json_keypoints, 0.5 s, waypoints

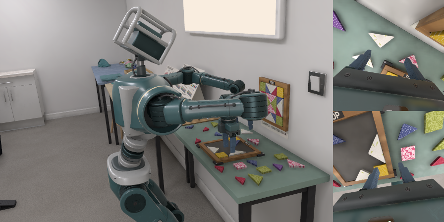R 360 -122 66, 0 0 -100, 0 -100 0, 54. L 554 97 68, 19 5 -98, 24 -97 0, 93. Base. Camera -208 -1240 628, 25 92 -29, 96 -28 -8
{"right": {"points": [359.2, -121.2, 186.3, 359.7, -84.7, 66.1, 359.7, -158.9, 66.5]}, "left": {"points": [531.2, 91.1, 186.1, 567.6, 42.4, 68.2, 540.1, 152.1, 68.7]}, "base": [0.0, 0.0, 0.000]}

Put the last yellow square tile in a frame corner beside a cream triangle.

{"right": {"points": [341.5, -90.0, 170.5, 342.0, -53.1, 50.5, 342.0, -127.3, 50.6]}, "left": {"points": [564.3, 131.6, 154.8, 612.7, 88.3, 39.1, 577.4, 195.8, 39.4]}, "base": [-0.1, 0.0, 0.000]}
